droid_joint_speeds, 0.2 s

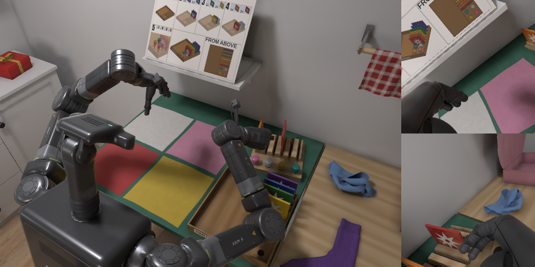R joints 80 27 -49 96 12 -102 121, 693 -198 162, 69 23 -69, 32 -95 0, 28, tips 15 26 124, 24 68 126, 6 68 125, -10 40 66, -22 39 59. L joints 117 29 -57 99 73 -114 61, 514 117 313, 0 0 -100, -100 0 0, 96, tips 15 12 123, 21 -106 124, 4 -106 125, -13 -107 122, -28 -104 102. Torso joints 151. Base. Camera -154 -475 956, 63 40 -67, 51 -86 -3

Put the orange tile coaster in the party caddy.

[0.03, -0.30, -0.11, -0.45, -0.27, 0.06, 0.20, 0.71, 0.000, 0.000, 0.000, 0.000, 0.000, 0.000, 0.000, 0.000, 0.000, 0.000, 0.000, 0.000, 0.000, 0.000, 0.000, 0.00, 0.00, 0.00, 0.00, 0.00, 0.00, 0.00, 0.00, 0.000, 0.000, 0.000, 0.000, 0.000, 0.000, 0.000, 0.000, 0.000, 0.000, 0.000, 0.000, 0.000, 0.000, 0.000, 0.000, 0.000, 0.000, 0.00]
